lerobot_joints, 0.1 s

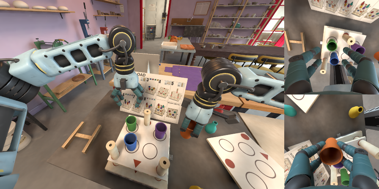R joints 113 52 -90 125 -69 96 104, 356 -154 224, 0 -1 -100, -87 50 -1, 25, tips 19 -21 130, 19 20 130, -19 21 130, -19 -22 130. L joints 112 32 -85 100 -68 103 -19, 420 88 284, 0 0 -100, 0 -100 0, 55, tips 18 36 131, 19 -35 131, -19 -35 131, -19 35 131. Torso joints 621. Base. Camera 138 8 552, 77 7 -63, 9 -100 0
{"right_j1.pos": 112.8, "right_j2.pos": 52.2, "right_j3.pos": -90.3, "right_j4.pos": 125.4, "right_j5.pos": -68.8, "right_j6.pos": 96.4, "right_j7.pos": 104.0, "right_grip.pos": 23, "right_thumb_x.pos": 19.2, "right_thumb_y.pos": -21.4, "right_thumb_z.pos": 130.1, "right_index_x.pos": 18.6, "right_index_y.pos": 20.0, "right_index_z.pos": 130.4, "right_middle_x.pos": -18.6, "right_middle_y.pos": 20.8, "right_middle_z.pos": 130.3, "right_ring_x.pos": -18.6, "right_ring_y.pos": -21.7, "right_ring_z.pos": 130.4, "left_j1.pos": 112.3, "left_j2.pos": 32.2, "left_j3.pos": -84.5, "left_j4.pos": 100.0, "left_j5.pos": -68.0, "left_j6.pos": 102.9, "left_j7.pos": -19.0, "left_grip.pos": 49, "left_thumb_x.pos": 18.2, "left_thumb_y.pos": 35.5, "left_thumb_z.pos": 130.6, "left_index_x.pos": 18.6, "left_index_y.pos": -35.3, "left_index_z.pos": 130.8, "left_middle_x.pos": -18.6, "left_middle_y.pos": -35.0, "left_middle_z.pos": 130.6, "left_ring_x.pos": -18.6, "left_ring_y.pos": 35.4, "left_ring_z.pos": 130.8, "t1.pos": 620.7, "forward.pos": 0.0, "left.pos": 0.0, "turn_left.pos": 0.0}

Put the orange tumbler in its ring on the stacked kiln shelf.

{"right_j1.pos": 115.1, "right_j2.pos": 39.3, "right_j3.pos": -87.4, "right_j4.pos": 122.7, "right_j5.pos": -63.6, "right_j6.pos": 94.7, "right_j7.pos": 114.8, "right_grip.pos": 9, "right_thumb_x.pos": 18.8, "right_thumb_y.pos": -10.5, "right_thumb_z.pos": 126.8, "right_index_x.pos": 18.6, "right_index_y.pos": 2.2, "right_index_z.pos": 123.9, "right_middle_x.pos": -18.6, "right_middle_y.pos": 2.8, "right_middle_z.pos": 124.1, "right_ring_x.pos": -18.6, "right_ring_y.pos": -3.0, "right_ring_z.pos": 123.8, "left_j1.pos": 112.6, "left_j2.pos": 33.8, "left_j3.pos": -84.4, "left_j4.pos": 99.7, "left_j5.pos": -68.0, "left_j6.pos": 104.3, "left_j7.pos": -20.7, "left_grip.pos": 50, "left_thumb_x.pos": 18.2, "left_thumb_y.pos": 35.5, "left_thumb_z.pos": 130.7, "left_index_x.pos": 18.6, "left_index_y.pos": -35.6, "left_index_z.pos": 130.8, "left_middle_x.pos": -18.6, "left_middle_y.pos": -35.3, "left_middle_z.pos": 130.6, "left_ring_x.pos": -18.6, "left_ring_y.pos": 35.6, "left_ring_z.pos": 130.9, "t1.pos": 620.5, "forward.pos": 0.0, "left.pos": 0.0, "turn_left.pos": 0.0}
